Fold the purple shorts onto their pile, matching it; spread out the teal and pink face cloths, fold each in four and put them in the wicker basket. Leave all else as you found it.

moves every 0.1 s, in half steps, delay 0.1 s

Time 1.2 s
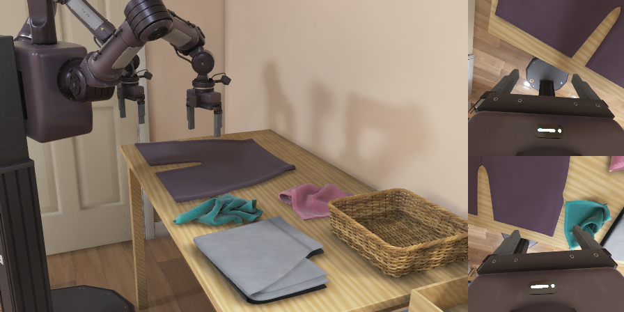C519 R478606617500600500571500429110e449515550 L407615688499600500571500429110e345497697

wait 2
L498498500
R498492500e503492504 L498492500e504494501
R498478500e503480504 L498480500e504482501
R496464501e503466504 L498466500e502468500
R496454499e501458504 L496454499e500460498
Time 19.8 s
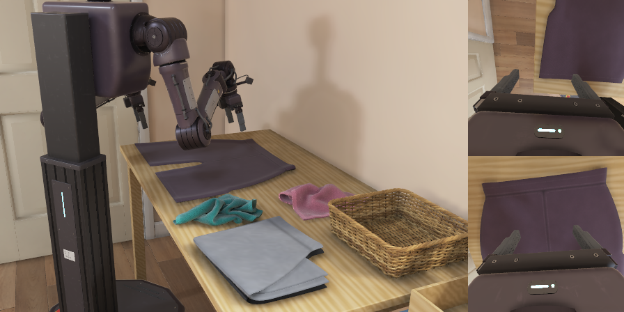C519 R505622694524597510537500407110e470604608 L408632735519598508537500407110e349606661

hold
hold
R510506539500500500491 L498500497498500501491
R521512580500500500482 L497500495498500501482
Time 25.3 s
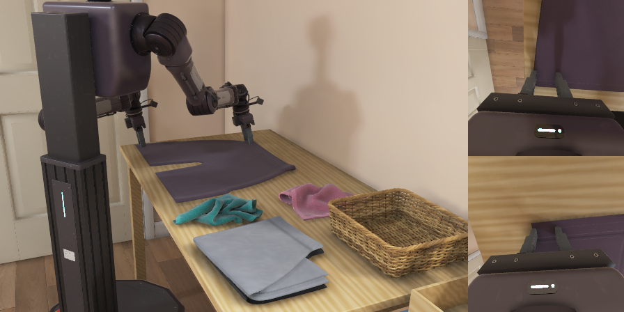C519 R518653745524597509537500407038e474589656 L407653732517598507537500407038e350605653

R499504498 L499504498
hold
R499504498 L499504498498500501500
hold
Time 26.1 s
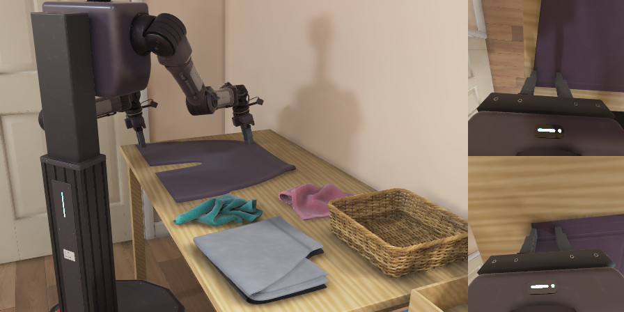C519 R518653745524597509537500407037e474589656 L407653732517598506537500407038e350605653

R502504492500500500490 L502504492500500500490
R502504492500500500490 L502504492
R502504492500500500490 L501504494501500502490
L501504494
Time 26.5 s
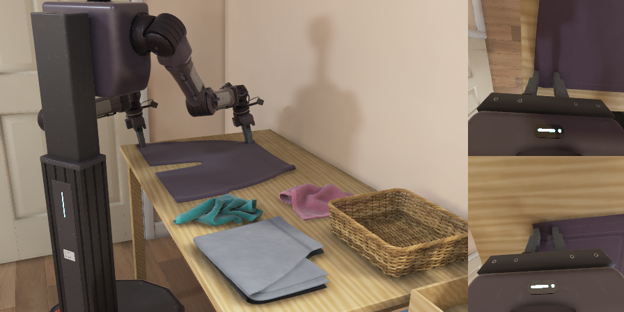C519 R519653744524597510537500407020e474590655 L408653731516598506537500407022e349605653

R501504494500500500496 L499504496500500500496
L499504496
R501504494
R501504494500500500495 L499504496498500501494
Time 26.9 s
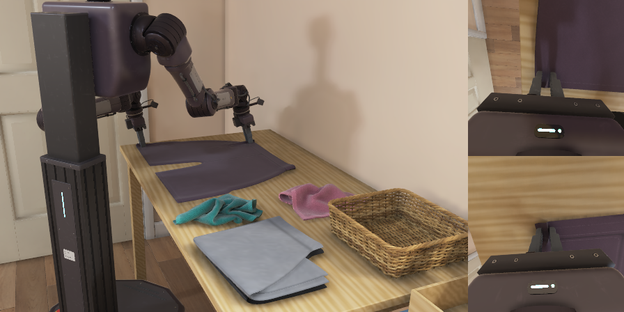C519 R519653744524597510537500407015e474590654 L408653731516598507537500407016e348605653

L499504496
R501504494 L499502496
hold
hold
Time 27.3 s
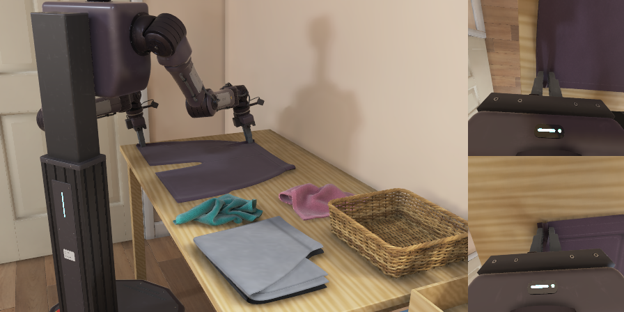C519 R519653744524596510537500407011e474591654 L408653730516599506537500407011e348605653

R501504494498500501496 L499504496500500500497
hold
R501504494
R501504494500502500495
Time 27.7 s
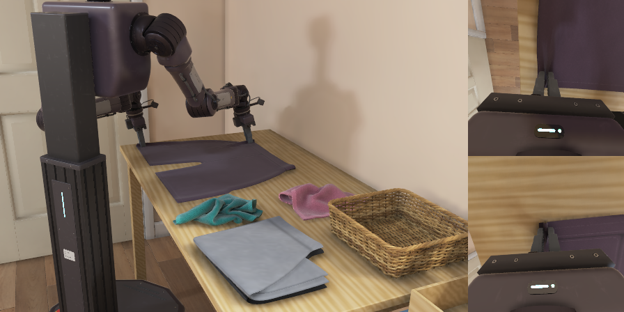C519 R519653744524597510537500407009e474590654 L408653730516598507537500407006e348605653

R501504494500502500495
hold
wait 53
R503498493502500499500 L499494496502500499500
R503490491503500501500 L501484494505500497500
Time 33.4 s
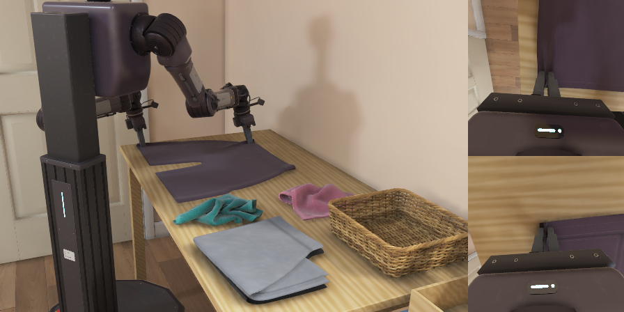C519 R519653743524597510537500407007e474591654 L408653730516598507537500407006e348605653

R502486489504500502500 L501478494508500497495
R503482491506500501500 L500474493506500498500
R503482491 L501472494506500498500
R503480491504500502500 L501472494506500498500
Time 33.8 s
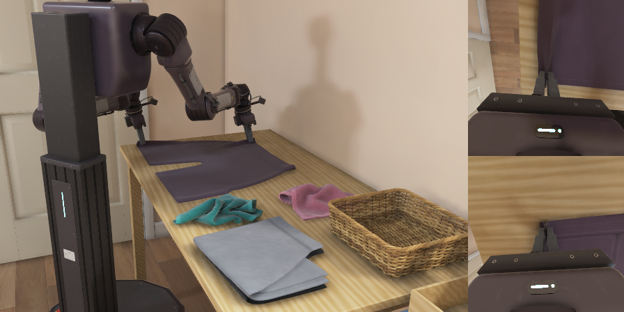C519 R520650742523597513537503407005e473593651 L409649729518598510537503407005e345605652

R502480489504500502500 L502472492508502497500
R502478489506500501500 L503468491509502496500
R504476488506500501500 L504466488509502496500
R504478488506500501500 L503466486512500497500
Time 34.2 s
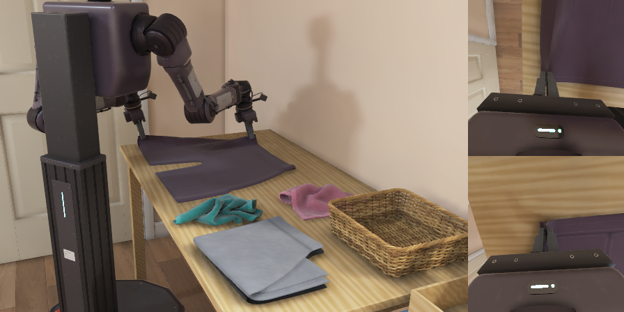C519 R520646740522596516537507407005e472595648 L409642728520597516536508407002e339604653

R504476488506500501500 L503464486512500497500
R503476486504500502500 L504462485511502498500
R504474485504500502500 L507460481511502498500
R505474487506500501500 L508458480511500498500
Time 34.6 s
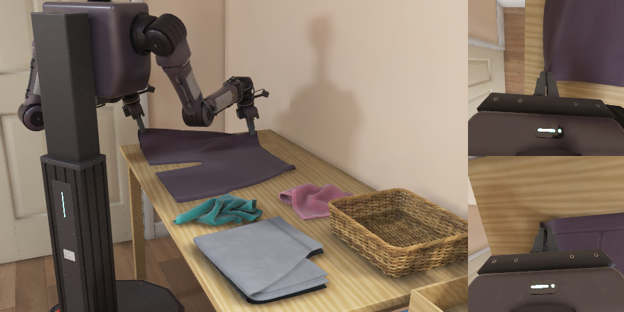C519 R521642737520596519537510408005e471597645 L410636725522595523536514408002e329602658

R506474484506502501500 L507456478509500496500
R506472484504502502500 L509456477511502495500
R505470482504500502500 L509454474512502497500e466474588
R505472482506500501500 L508456476511502498500e477472591
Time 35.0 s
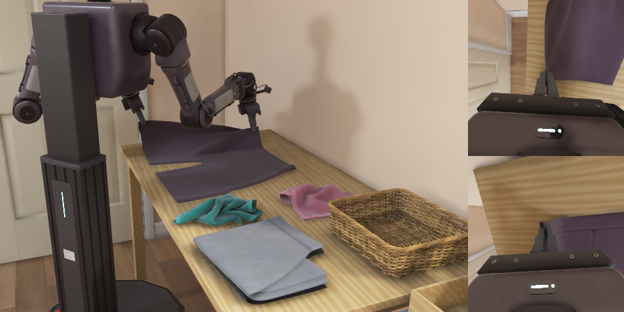C519 R523635734519596523536515408005e470598643 L412625720525591532536522409002e318598673

R505484489 L504472485e494484548
R501494494501500502500 Le504498509
R499498498 L501498494
hold
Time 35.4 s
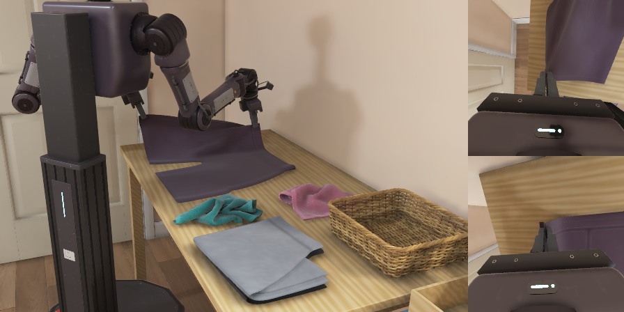C519 R524632732518595525536517408005e469599642 L413619717526590536535525410002e314594685

hold
hold
hold
hold
B498497500
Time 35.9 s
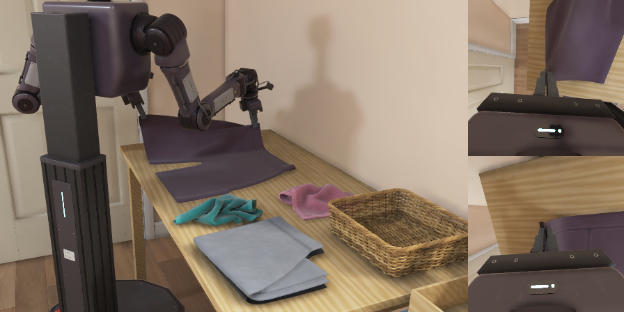C519 R524632732518595525536517408005e468598642 L413619717526590536535525410002e314594686

B492490500
B483480500
L503496491503500501500 B475470500
B468461500
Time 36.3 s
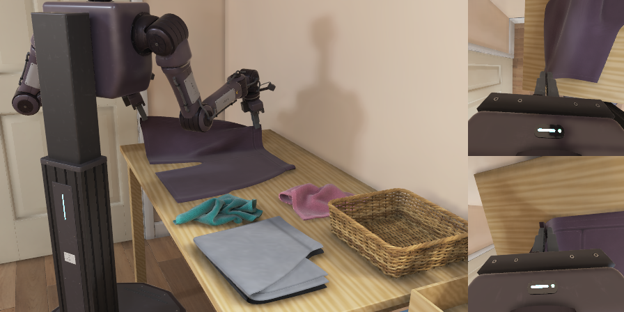C519 R526632726518595524536517408005e471599637 L416620711526590535535525410002e316594681

B463456500
B461454500
B462454501
B465458501
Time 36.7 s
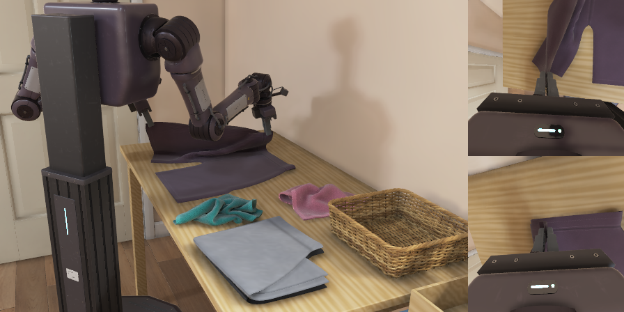C519 R536632701518595525536517408005e479599614 L426619685526589536535526410002e325593659

B470463500
B476471500
B483480500
B492491500
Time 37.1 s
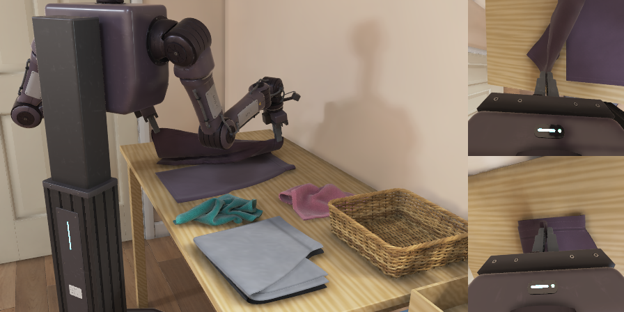C519 R544632682517595525536518408005e488598594 L434619667526589536535526410002e334594638

hold
hold
hold
hold
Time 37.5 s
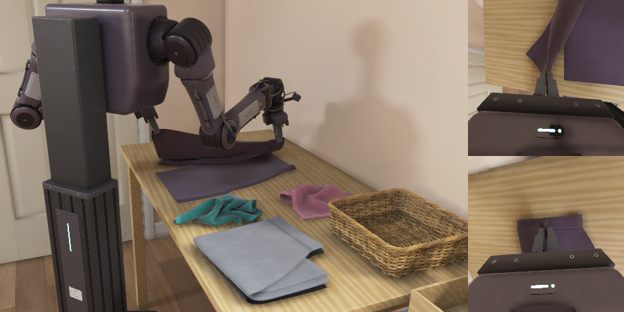C519 R543632682518595525536517408005e489598592 L434620667526590536536526410002e335594635

hold
hold
hold
hold
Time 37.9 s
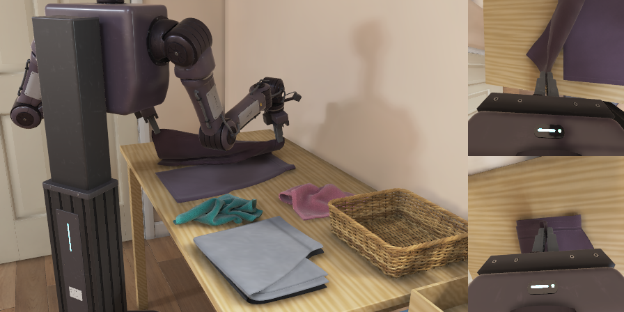C519 R544632681518595525536517408005e489599591 L434619666526590536535526410002e334594636

hold
hold
hold
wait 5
R499496498507500503500 L508486490511502502500
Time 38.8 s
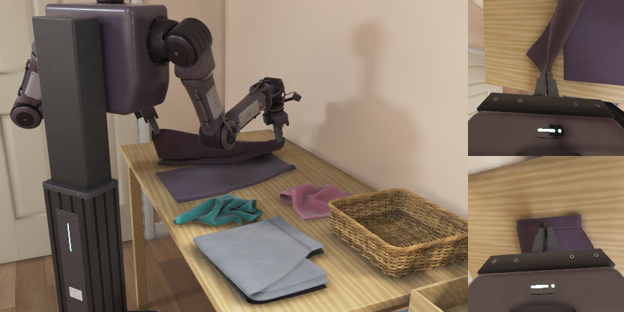C519 R544632681518595525536517408005e489599591 L434619666526590536535526410002e334594635

R497494499513500505500 L510474483519502504500
R498494501516500506500 L506470484521500505500
R497492499516500506500e472504502 L508472480521500505500
R499490498516500506500 L510472479522502507500
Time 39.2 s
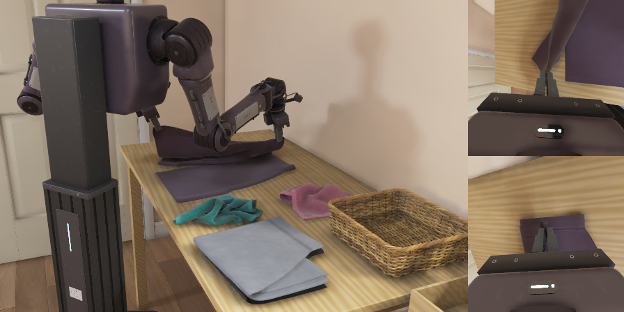C519 R543631682514593532535526410005e484599592 L435615664524585546534537414002e336585654

R501492497516500506500 L510470479522502507500
R499494498516500506500 L508470480522500504500
R497494499515500504500 L508474483521500505500
R497496499509500503500 L505484489512500504500
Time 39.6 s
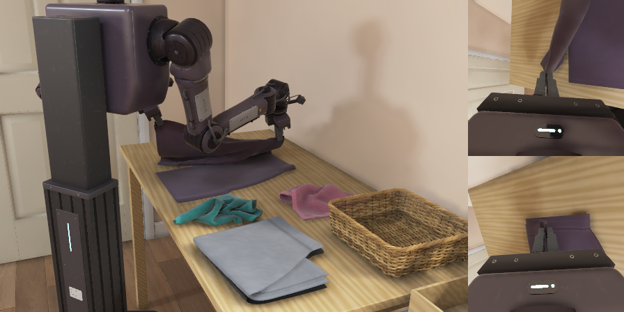C519 R543630682510589544534538414005e477600593 L438609660521577560532553421002e347580668

hold
hold
hold
hold
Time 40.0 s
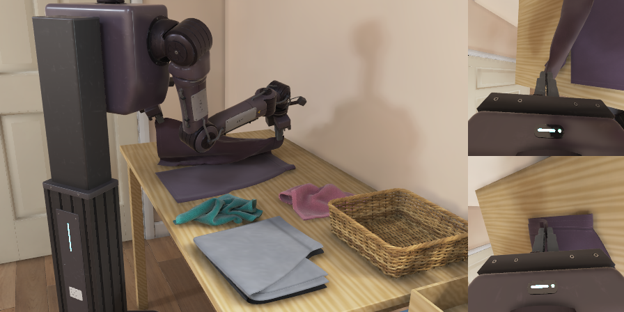C519 R543629682509588547533542416005e474599594 L438607659520574564531557424002e351581669

hold
hold
hold
hold
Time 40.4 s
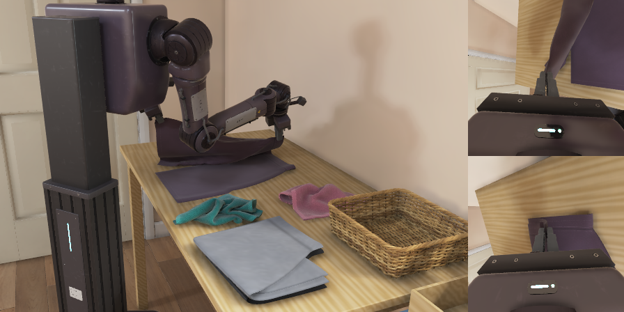C519 R543629682509588547533542416005e474599594 L438607659520574564531557424002e351581669

R498498501 B499499500
R497498502 B498498500
R496498505 B498497500
R497498507 B497496500
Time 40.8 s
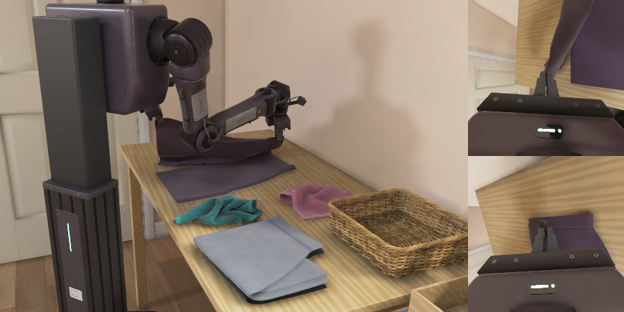C519 R543629682509588547533542416005e475599594 L438607659520574564531557424002e351581669

R495498511 B496495500
R493498512 B495494500
R493496514 B494493500
R492498517 B493492500
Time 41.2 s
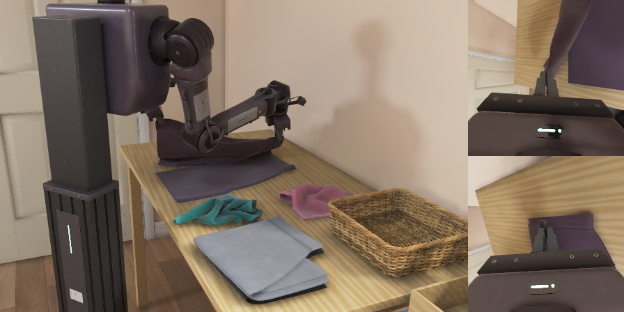C519 R543629682509588547533542416005e477599592 L439607656520574564531557424002e352581666

R491498518 B492491500
R490498521 B492490499
R490498524 B491490499
R490498524 B491489500
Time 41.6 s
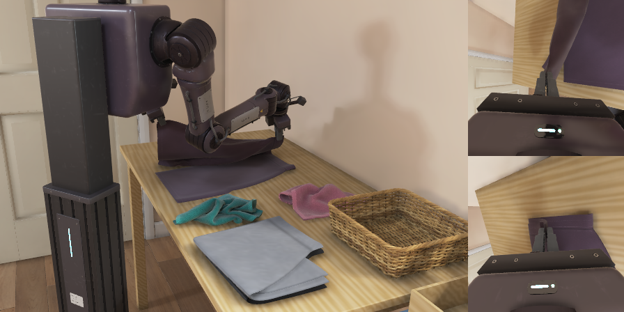C519 R543629682509588547533542415005e480598589 L441607651520574564531557424002e354581662

R488496525 B491489500
R488496525 B490488500
R489500527 B490488500
R487498528 B490487500
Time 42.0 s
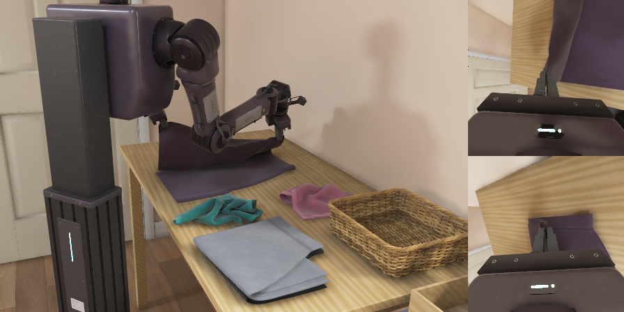C519 R543629682509588547533542415005e484597585 L444607645520574564531557424002e357581656

R487498528 B489487500
R487498528 B489488500
R489496527 B490488500
R487498528 B490488499
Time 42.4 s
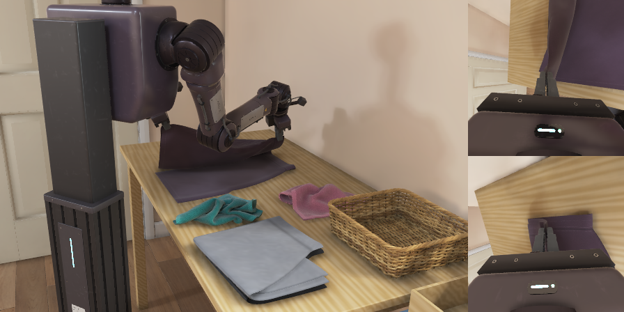C519 R543629682509588547533542415005e488595581 L447607638520574564531557424002e360581649

R489498527 B490488500
R488498525 B490488500
R488496525 B491489500
R489498522 B491490499
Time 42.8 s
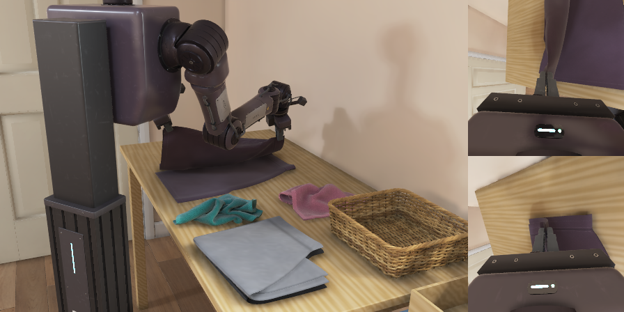C519 R544629682509588547533542415005e493592578 L449607632520574564531557424002e362581642

R490498521 B492490500
R490498521 B492491500
R491496518 B493492500
R491498516 B494492500
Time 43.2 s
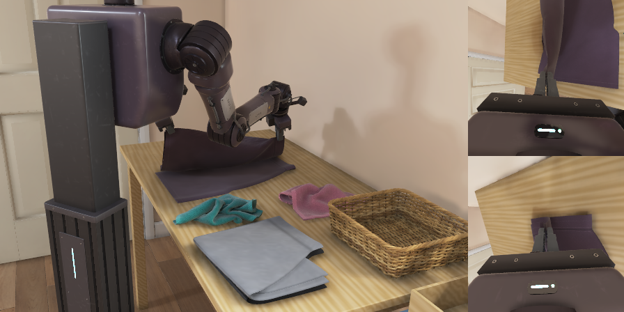C519 R544629682509588547533542415005e496590576 L451607626520574564531557424002e364581637

R492498513 B495493500
R495498511 B495495500
R496498508 B496496500
R495496506 B497496500
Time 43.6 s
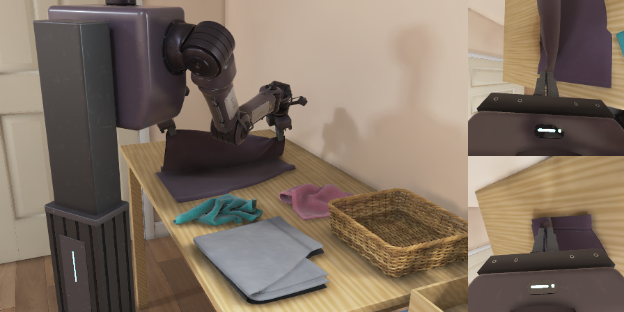C519 R544629681509588547533542415005e498588575 L453607623520574564530557424002e366581633

R495496503
B499499500
hold
R499498498
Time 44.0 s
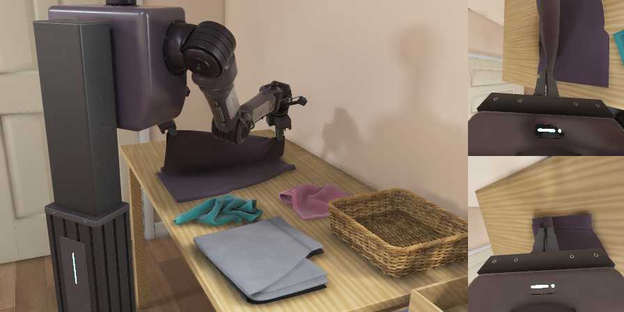C519 R544629681509588547533542415005e498587574 L453607621520574564530557424002e366581632

hold
hold
R501498497
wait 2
R502506492503500501500 L503516486499498503500
R504514488504500502500 L506534477
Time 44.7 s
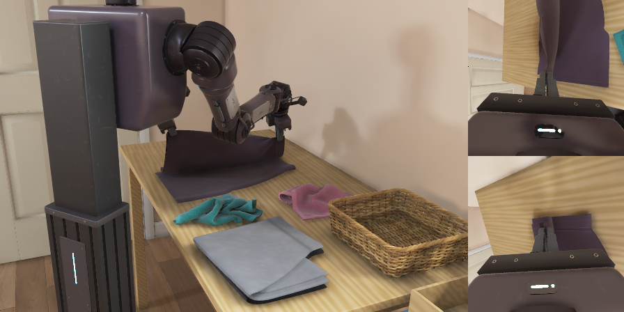C519 R544629681509588547533542415005e498587574 L453607621520574564531557424002e366581632

R505518487506500501500 L509540474499498503500
R505516487506500501500 L508538476498496504500
R505516487504500502500 L508538476498496504500
R504516488504500502500 L506538477499498506500
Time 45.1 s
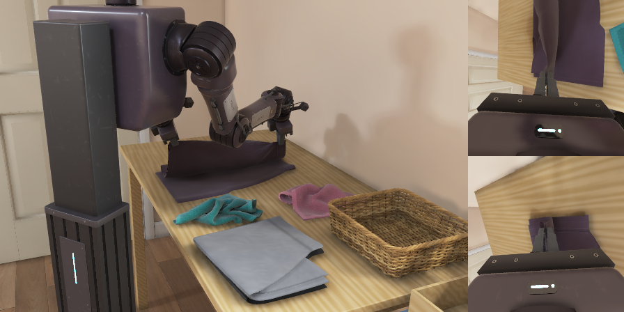C519 R545633679508586550533545417005e497589572 L455615617517575563531557424002e372583632

R505518489506500501500 L504536478499498506500
R505516489506500501500 L505534479498496504500
R503514491506500501500 L505534482498496504500
R503514491506500501500 L503534483498498504500
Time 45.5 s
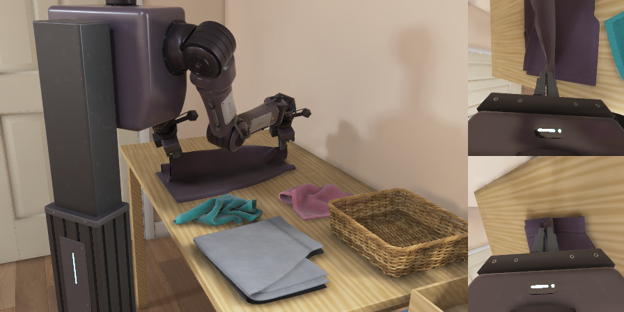C519 R546637677507585552532548418005e495591570 L456623613513576563530558424002e377586630

R503512491 L503532483498498504500
R502512492504500502500 L504532485499496503500
R502514492504500502500 L505532487499496503500
R502514492504500502500 L504532488498498504500
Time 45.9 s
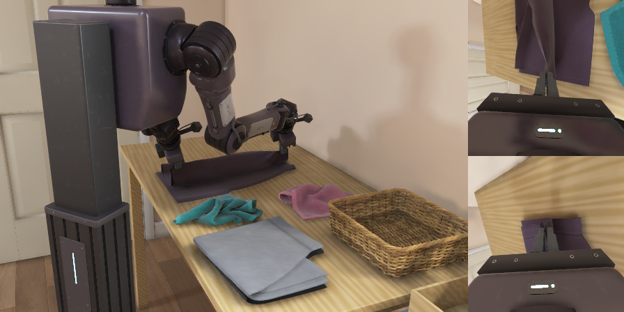C519 R547640675506583555532551420005e494592568 L458631609508578562531557424002e380588628

R503512493 L503530486498498504500
R501512494504500499500 L503530486498498504500
R502512492506500501500 L502528489498496504500
R500510493 L503528491498496504500
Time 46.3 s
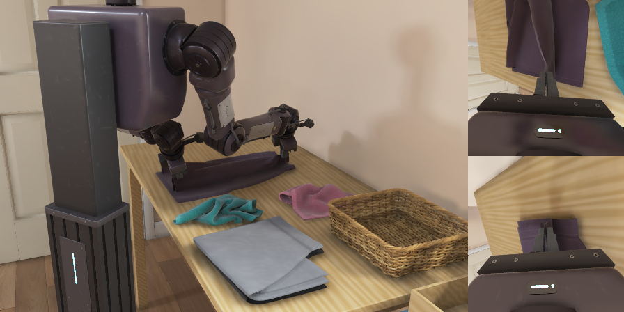C519 R547644674505582558531553421005e493593567 L459638607505579561531557424002e383590625

R501510494504500502500 L502528492498498504500
R501512494 L502528492498498504500
R501510494503500501500 L502526492501498504500
R501508494503500501500 L500524493501498504500
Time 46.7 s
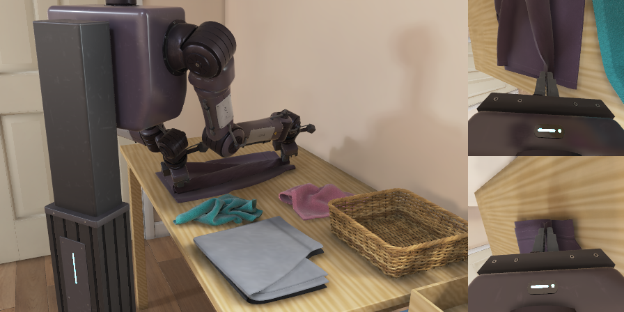C519 R548647673504580560531556423005e493593567 L459645605501580560531557424002e385593622

R499504496503500501500 L499514496498498501500
R499500498
hold
hold
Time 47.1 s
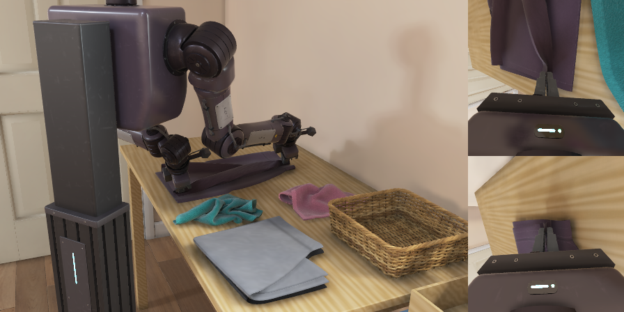C519 R548648672503579561530557424005e492594566 L460648604499580560531557424002e386593621

hold
R499498498500500500521 L499500498501500502524
hold
L499498498500500500500
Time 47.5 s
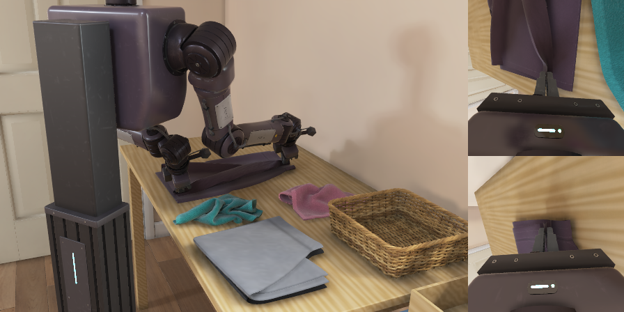C519 R548648672503579561531557424005e493594566 L460648604498580560530558424002e386594621

hold
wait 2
L499500498
R501498494499500498500 L503500493497500499500
R504496488496500498500 L505498487496500498500
